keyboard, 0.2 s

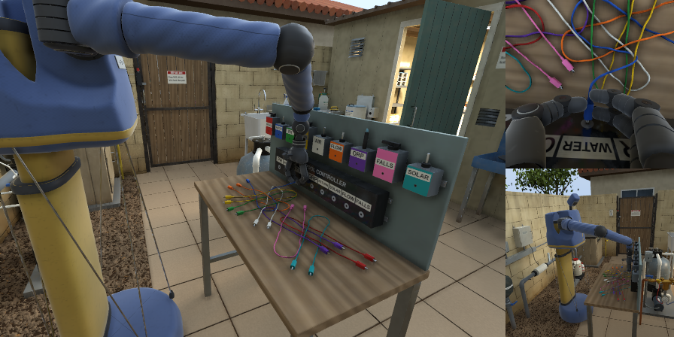R 210 454 1104, 0 100 1, -45 -1 89, 4, tips 0 -15 158, 15 8 161, -15 14 161. Base. Camera 550, 1 33 94, 100 -2 0

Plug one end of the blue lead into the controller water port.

> d5 w2 x4
